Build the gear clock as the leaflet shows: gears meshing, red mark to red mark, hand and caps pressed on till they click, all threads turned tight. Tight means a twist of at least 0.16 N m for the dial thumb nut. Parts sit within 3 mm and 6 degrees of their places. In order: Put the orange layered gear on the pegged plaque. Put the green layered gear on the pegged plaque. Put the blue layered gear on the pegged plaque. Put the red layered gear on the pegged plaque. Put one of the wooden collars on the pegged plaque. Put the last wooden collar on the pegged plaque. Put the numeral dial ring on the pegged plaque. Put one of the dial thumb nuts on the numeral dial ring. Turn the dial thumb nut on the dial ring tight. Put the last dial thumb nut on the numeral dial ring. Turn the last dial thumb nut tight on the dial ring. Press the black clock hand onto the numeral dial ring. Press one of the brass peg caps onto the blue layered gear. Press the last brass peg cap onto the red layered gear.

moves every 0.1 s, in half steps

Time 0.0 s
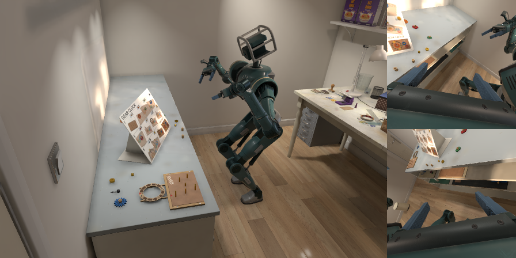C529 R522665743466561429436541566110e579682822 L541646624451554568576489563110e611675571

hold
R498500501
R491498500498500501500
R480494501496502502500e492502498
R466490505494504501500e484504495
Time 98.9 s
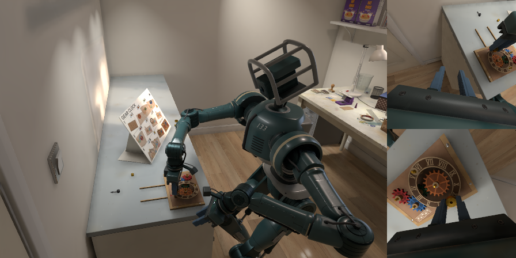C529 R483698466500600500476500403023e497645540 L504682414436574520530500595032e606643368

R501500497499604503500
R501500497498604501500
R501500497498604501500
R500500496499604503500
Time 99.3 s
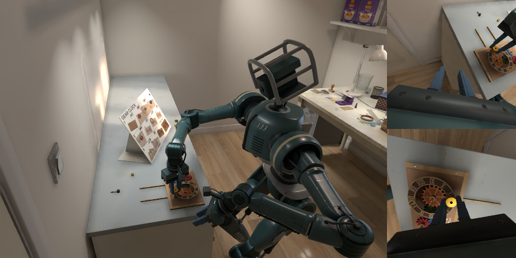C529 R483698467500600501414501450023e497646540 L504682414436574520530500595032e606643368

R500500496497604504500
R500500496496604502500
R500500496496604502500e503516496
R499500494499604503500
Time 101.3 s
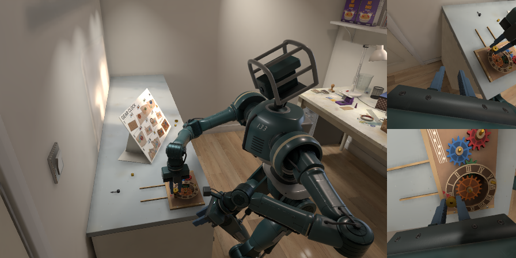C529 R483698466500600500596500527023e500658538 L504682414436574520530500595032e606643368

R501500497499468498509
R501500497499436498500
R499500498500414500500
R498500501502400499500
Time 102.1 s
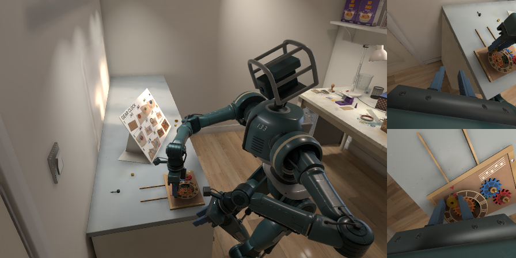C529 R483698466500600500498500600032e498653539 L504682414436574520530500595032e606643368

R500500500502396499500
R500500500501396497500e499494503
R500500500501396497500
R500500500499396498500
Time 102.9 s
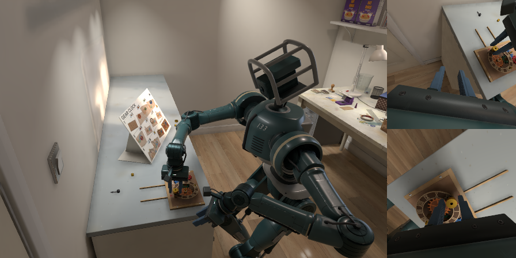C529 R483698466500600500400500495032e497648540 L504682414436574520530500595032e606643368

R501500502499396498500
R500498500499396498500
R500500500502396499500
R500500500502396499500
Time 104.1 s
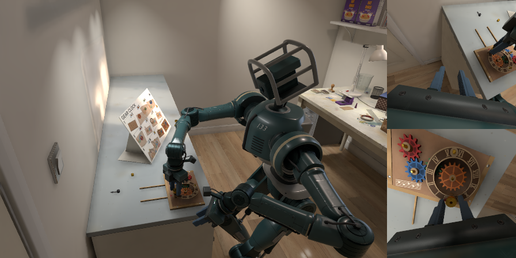C529 R483698466501600500577500436032e496643540 L504682414436574520530500595032e606643368

R498500501500416500500
R500500500500444500488
R500500500500496500500
R500500500500550500500
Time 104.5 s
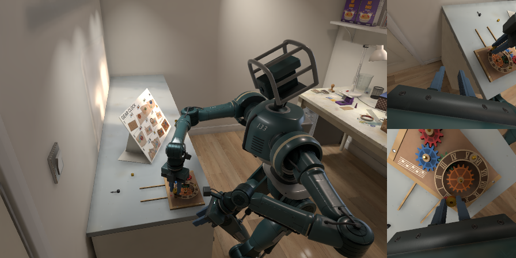C529 R483697466500600500590500455023e496642540 L504682414436574520530500595032e606643368

R500500500500584500500
R500500500499598503500
R500500500499602503500
R500500500498604501500e501514497
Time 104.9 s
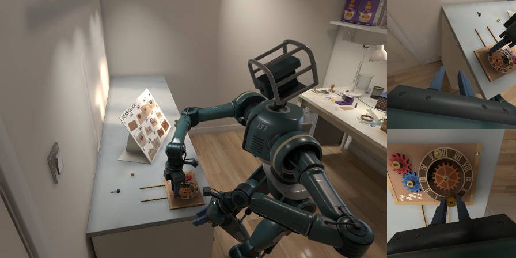C529 R483697466500600500536500407023e496643540 L504682414436574520530500595032e606643368

R502500499498606501500
R502500499498606501500
R501500497498604501500
R501500497498604501500
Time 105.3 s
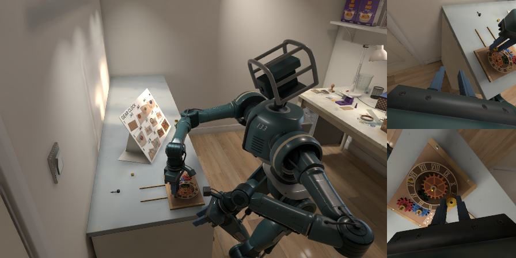C529 R483698466500600500457500410023e497645540 L504682414436574520530500595032e606643368

R501500497498604501500
R501500497499604503500
R501500497499604503500
R500500496498604501500
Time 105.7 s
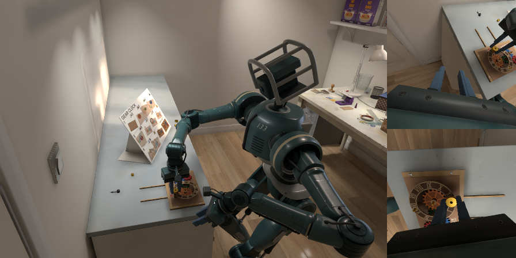C529 R483698467500600501405500468023e497646540 L504682414436574520530500595032e606643368

R500500496496604502500
R500500496497604504500
R500500496499604503500
R500500496499604503500e504516495
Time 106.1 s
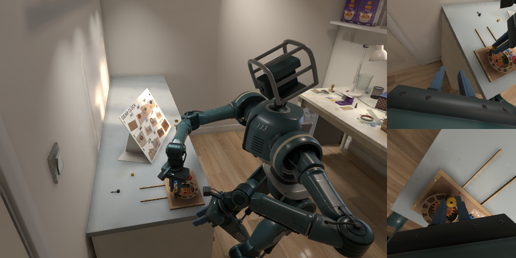C529 R483698467500600501411500546023e497648540 L504682414436574520530500595032e606643368

R498500496497604504500
R498500496497604504500
R498500496498604501500
R498500496498604501500
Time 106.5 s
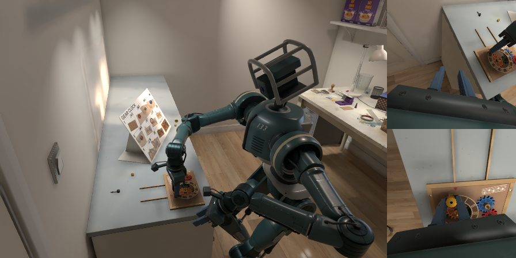C529 R483698467501600500471500596023e498651539 L504682414436574520530500595032e606643368

R498500496499604503500
R498500496499604503500
R498500496499606503500
R498500496499606503500
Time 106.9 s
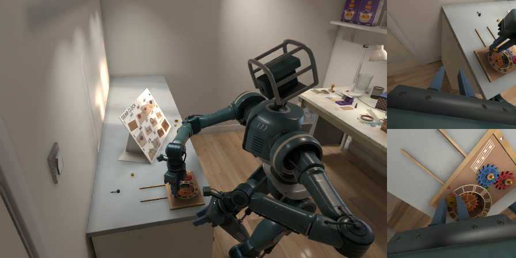C529 R483698466501600501549499587023e499654539 L504682414436574520530500595032e606643368

R499500498499604503500e506520494
R499500498499600503500
R501500497499584503500
R501500497498562501500
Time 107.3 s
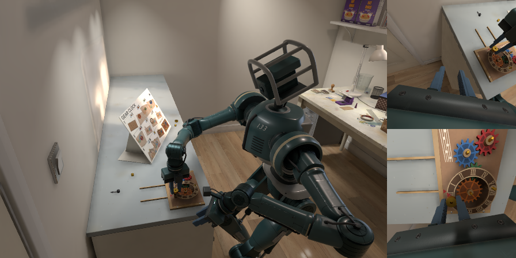C529 R483698466500600501593500536023e500657538 L504682414436574520530500595032e606643368

R501500497498534501500
hold
hold
R501500497500468500509
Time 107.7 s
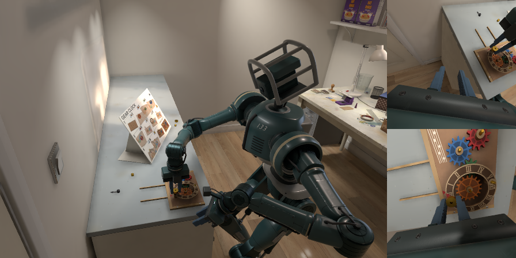C529 R483698466500600500595500530023e500658538 L504682414436574520530500595032e606643368

R501500497500436500500
R499500498499414498500
R498500501501400497500
R498500501502396499500
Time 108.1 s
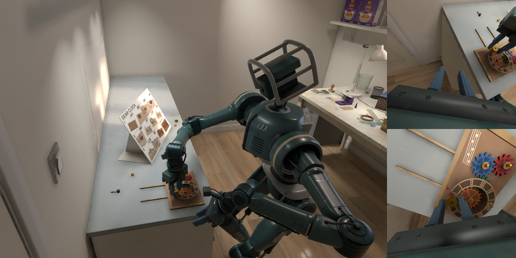C529 R483698466500600500555500584032e499655538 L504682414436574520530500595032e606643368

R500500500500396500500
R501500502499396498500
R498498501501396497500
R500500500502396499500
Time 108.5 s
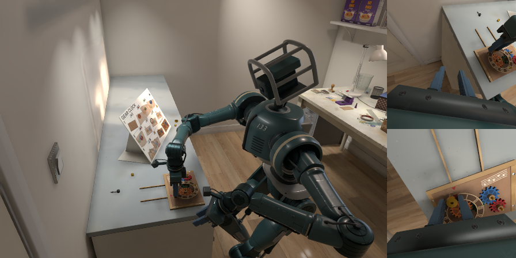C529 R483698466500600500478500598032e498652539 L504682414436574520530500595032e606643368

R502500499500396500500
R500500500499396498500
R498500501501396497500
R500500500502396499500e500496500
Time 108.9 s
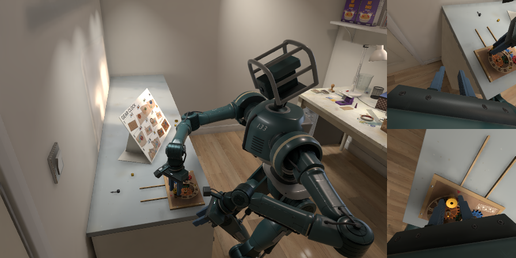C529 R483698466500600500415500553032e497649540 L504682414436574520530500595032e606643368

R500500500502396499500
R500500500501396497500
R500498500499396498500
R500500500499396498500
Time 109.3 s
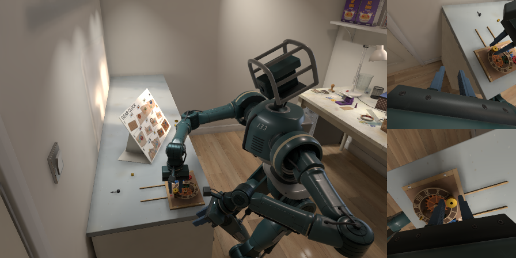C529 R483698466500600500403500475032e497647540 L504682414436574520530500595032e606643368

R500500500500396500500
R500500500502396499500
R500500500502394499500
R500500500501394497500
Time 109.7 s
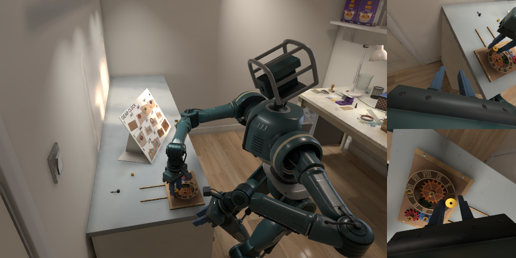C529 R483698466500600500451500413032e497645540 L504682414436574520530500595032e606643368

R498498501501396497500
R498498501500396500500
R500500500500396500500
R500502500501396497500
